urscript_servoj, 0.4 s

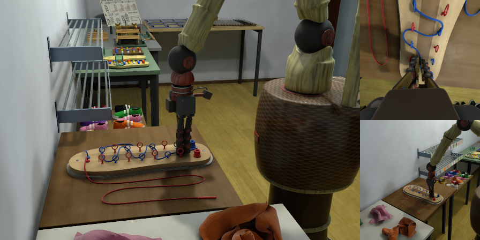R joints -24 16 40 95 0 30 7, 496 212 41, -1 -1 -100, 30 -95 0, 3. Torso joints 202. Camera 576 1277 556, -6 -93 -37, -100 7 1
servoj([-0.4274, 0.2770, 0.6973, 1.6501, -0.0019, 0.5250, 0.1231])
rq_move(249)
set_torso([0.202])

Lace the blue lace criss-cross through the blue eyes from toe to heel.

servoj([-0.4270, 0.2449, 0.6805, 1.6634, -0.0019, 0.5602, 0.1226])
rq_move(254)
